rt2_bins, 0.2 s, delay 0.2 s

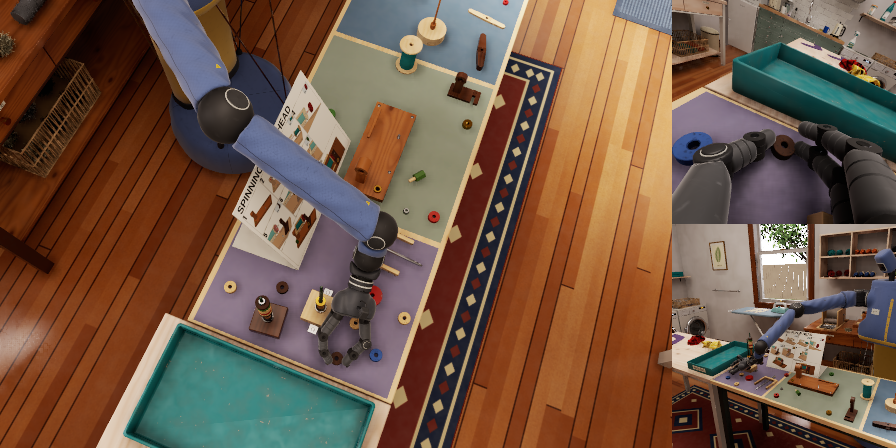R 1077 -640 24, 33 -82 -47, -83 -49 27, 26, tips 0 -22 178, 15 28 178, -15 24 181. Base. Camera 1157 -828 1430, -20 30 -93, 78 63 3

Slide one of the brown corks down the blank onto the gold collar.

0 132 128 145 128 128 128 237 128 128 128 128 128 128 128 128 128 128 128 128
